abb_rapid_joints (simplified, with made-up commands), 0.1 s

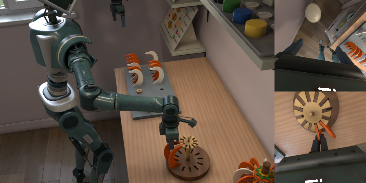R joints 96 108 -102 73 -90 83 -6, 207 -717 978, 0 0 -100, -48 -88 0, 5. L joints 105 47 -97 88 -80 94 -139, 507 260 1105, 0 0 -100, 0 -100 0, 110. Torso joints 457. Base. Camera -308 -1430 1902, 38 71 -59, 85 -52 -7
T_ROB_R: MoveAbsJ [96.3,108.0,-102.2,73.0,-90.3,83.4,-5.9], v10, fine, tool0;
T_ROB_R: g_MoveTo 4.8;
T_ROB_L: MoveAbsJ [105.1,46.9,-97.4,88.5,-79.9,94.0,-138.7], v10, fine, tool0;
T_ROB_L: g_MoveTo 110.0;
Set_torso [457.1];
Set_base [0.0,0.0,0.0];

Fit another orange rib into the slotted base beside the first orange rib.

T_ROB_R: g_MoveTo 19.8;
Set_base [0.0,0.1,0.0];
